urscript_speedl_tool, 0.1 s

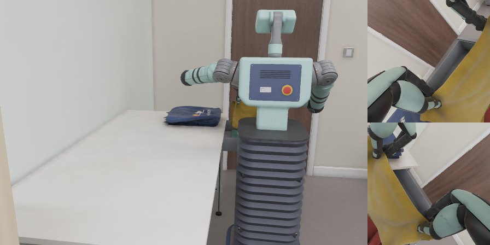R 485 411 2050, 0 100 0, -11 0 99, 0, tips 12 30 105, 18 41 105, 3 43 105. L 336 411 2074, -8 100 1, -26 -1 -97, 0, tips 16 -31 105, 18 -43 106, 4 -40 105. Base. Camera 1359, 0 25 97, 100 0 0

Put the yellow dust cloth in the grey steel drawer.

speedl(in_tool([0.030, -0.042, 0.092, -0.01, 0.00, -0.06]), a=5) # right
rq_move(255) # right
set_thumb([0.000, 0.000, 0.000]) # right
set_index([0.000, 0.000, 0.000]) # right
set_middle([0.000, 0.000, 0.000]) # right
speedl(in_tool([-0.007, 0.053, 0.090, 0.00, 0.00, 0.00]), a=5) # left
rq_move(255) # left
set_thumb([0.000, 0.000, 0.000]) # left
set_index([0.000, 0.000, 0.000]) # left
set_middle([0.000, 0.000, 0.000]) # left
set_base([0.000, 0.000, 0.00])
